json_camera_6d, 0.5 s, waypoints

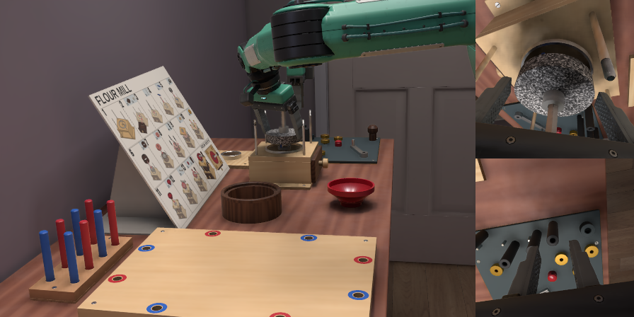R 180 -157 1789, 6 96 26, 25 -27 93, 34. L 110 -68 1494, 32 82 49, -70 -14 70, 98. Base. Camera 1253, -6 -96 -26
{"right": {"position": [0.180, -0.157, 1.789], "rotation": [-0.967, -0.009, 0.256, 0.249, -0.267, 0.931], "gripper": 0.034}, "left": {"position": [0.110, -0.068, 1.494], "rotation": [-0.636, 0.561, -0.530, -0.704, -0.141, 0.696], "gripper": 0.098}, "base": [0.000, 0.000, 0.000]}

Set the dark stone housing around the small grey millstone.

{"right": {"position": [0.180, -0.157, 1.789], "rotation": [-0.967, -0.009, 0.256, 0.249, -0.268, 0.931], "gripper": 0.034}, "left": {"position": [0.103, -0.129, 1.456], "rotation": [-0.705, 0.513, -0.490, -0.641, -0.164, 0.750], "gripper": 0.098}, "base": [0.000, 0.000, 0.000]}
